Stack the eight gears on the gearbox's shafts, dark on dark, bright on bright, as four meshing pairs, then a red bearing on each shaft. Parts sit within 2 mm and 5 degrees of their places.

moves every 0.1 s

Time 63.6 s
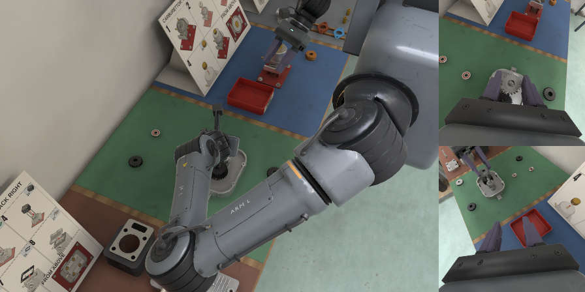C552 R543723504447571453434500575045e638626545 L509739445516571569597500477043e489671324

L498504500
hold
hold
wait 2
L500502499
L500505499
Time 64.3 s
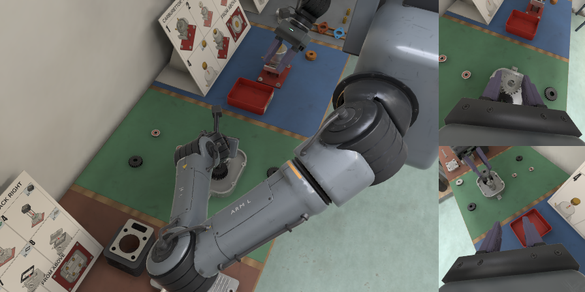C552 R543723504447571453434500575045e638626545 L508741445516571569597500477043e489671324

L499510499
L500513500
L500514500
L500514500
L500512500
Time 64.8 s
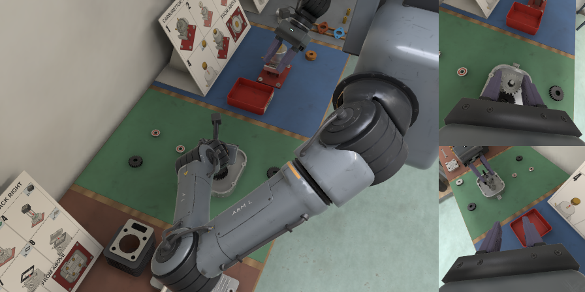C552 R543723504447571453434500575045e638626545 L508748445516571569597500477043e491674325

L500509500
L500507500
L500507499
L500505499
L500504499
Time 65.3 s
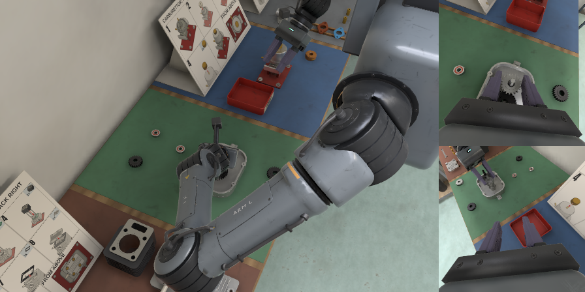C552 R543723504447571453434500575045e638626545 L508751445516571569597500477043e492676326

hold
hold
L500501500500500500510
L500501500500500500509
hold
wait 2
